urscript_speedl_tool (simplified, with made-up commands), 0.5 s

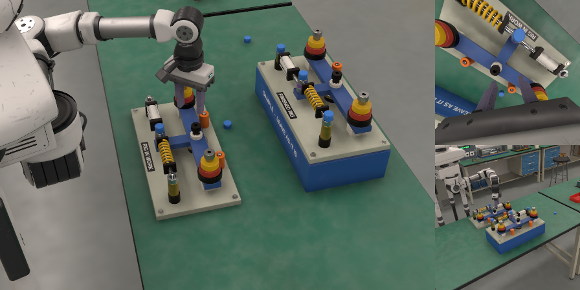R -71 906 1138, -1 100 -1, -88 0 47, 44. Base. Camera 1837, 0 67 74, 100 1 0

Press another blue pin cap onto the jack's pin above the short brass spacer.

speedl(in_tool([-0.168, -0.077, 0.086, 0.00, -0.01, 0.45]), a=5)
rq_move(153)
set_base([0.000, 0.000, 0.000])
